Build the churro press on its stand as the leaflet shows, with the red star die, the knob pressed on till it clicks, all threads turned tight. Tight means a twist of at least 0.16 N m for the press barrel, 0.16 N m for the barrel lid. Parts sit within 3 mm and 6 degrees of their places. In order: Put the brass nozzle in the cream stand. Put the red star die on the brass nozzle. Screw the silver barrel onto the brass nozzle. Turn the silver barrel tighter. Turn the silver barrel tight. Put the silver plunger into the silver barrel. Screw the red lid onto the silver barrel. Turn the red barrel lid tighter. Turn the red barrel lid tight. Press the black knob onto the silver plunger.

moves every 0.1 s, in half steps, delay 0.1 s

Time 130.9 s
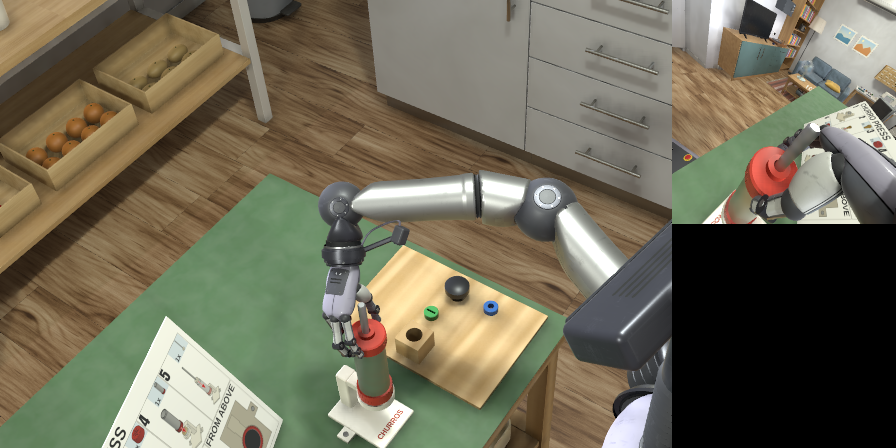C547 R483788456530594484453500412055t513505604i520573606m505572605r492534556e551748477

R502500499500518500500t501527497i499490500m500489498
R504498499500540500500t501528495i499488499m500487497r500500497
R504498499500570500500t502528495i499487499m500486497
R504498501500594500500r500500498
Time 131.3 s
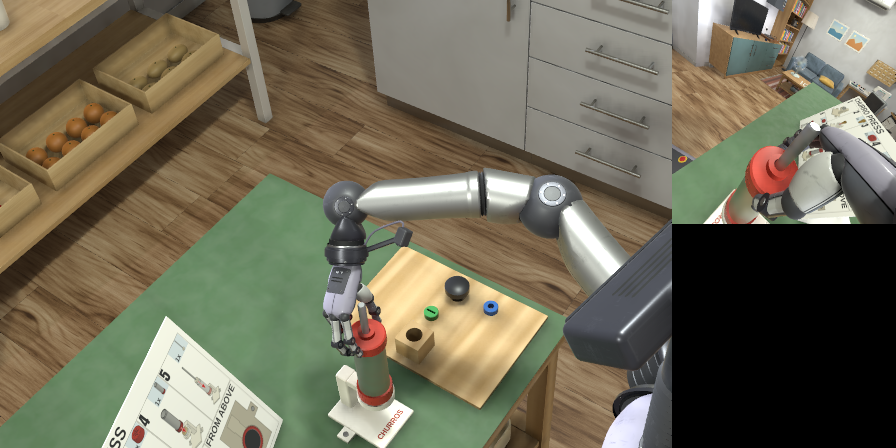C547 R483789457529594481444500417052t513507604i520572606m505572605r492534554e554748478

R506500500501608502500r500500498e610482531
R506500498501608502500r500500498
R505498496499590502500
R503498497499570502500t505527495r500500498
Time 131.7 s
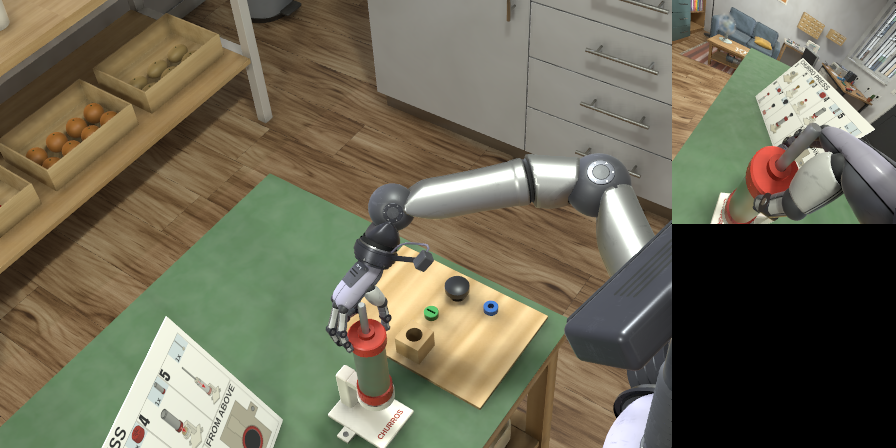C547 R483789457513594469407501463051t510508604i521572606m506572605r492534551e572744483

R501500498498552501500t508527495r500500498
R499500498498538501500
R499500498500524500500t511527496r500501498
hold
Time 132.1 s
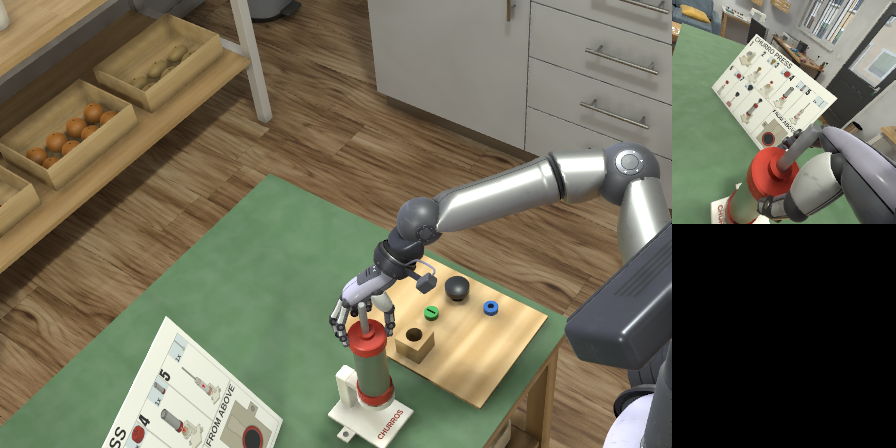C547 R484789456500594466400500500051t506508604i522571606m507572605r492534549e580739483

Rt516527496i497488499m498484497
hold
Rt517527495r500501499
Rt513521498i497491499m498488498
R499498498t504507500i499497500m499496500r500501500
R499496498t499499500i500501500m500501500r500499501
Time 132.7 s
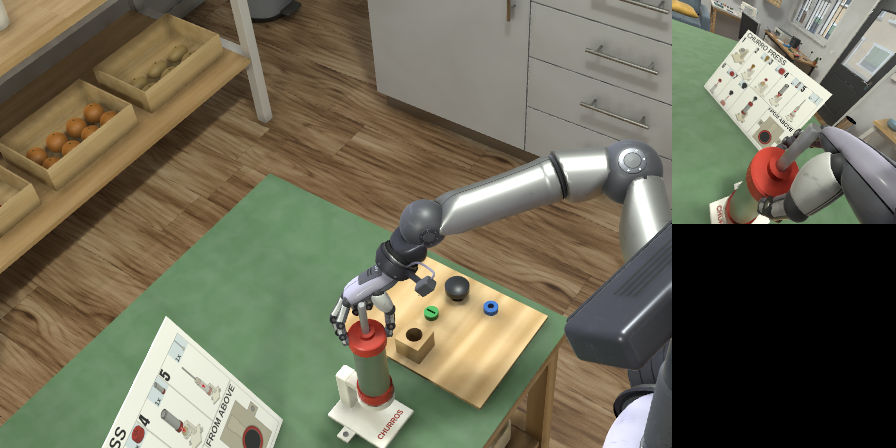C547 R484788457500594466400500502051t506508604i522571606m506572605r492536547e580739482

R499484498t500498500i500502500m501502500
R499464498t500497500i500503500m501503500
R499432496t501496500i500504500m500504500e507488496
R501408498t504489500i499509500m499508500r500499503
